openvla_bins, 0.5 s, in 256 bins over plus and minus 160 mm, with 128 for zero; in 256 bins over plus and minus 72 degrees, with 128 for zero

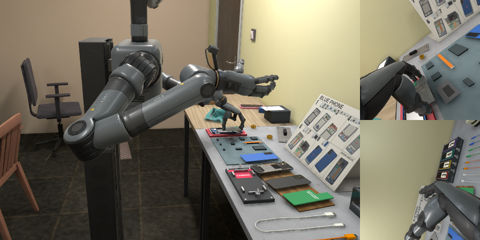R 239 -150 1040, 59 -41 70, 77 55 -33, 96, tips 17 -13 122, 29 106 123, 6 107 125, -18 107 121. L 267 37 1686, 2 95 31, -99 7 -16, 72, tips 17 -1 124, 27 -89 125, 6 -90 125, -14 -43 56. Base. Camera 610, 1 -95 -31

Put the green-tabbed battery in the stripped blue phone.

128 128 128 128 128 128 255 128 128 128 128 128 128 128 128 128 128 128 128 105 125 165 128 131 129 151 128 128 128 128 128 128 128 128 128 128 128 128 128 128 128
